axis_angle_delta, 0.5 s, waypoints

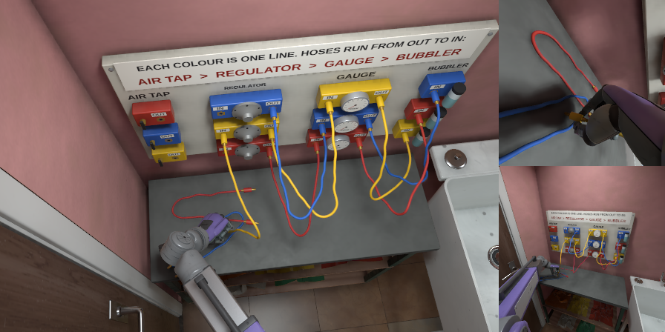R 653 129 33, -24 -37 -90, 89 -45 -6, 0, tips 16 41 121, 16 63 122, 6 35 84, -8 30 75, -17 31 66. Base. Camera 327 128 1277, 38 -9 -92, -24 -97 0

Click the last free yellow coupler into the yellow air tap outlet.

position: 0.0 0.0 0.1; thumb: 0.1 1.3 -0.5; index: 0.1 -1.1 -0.3; middle: 0.0 -0.2 -0.6; ring: 0.0 -0.2 -0.7; little: 0.1 -0.1 -0.6
base: 0.0 0.0 0.0
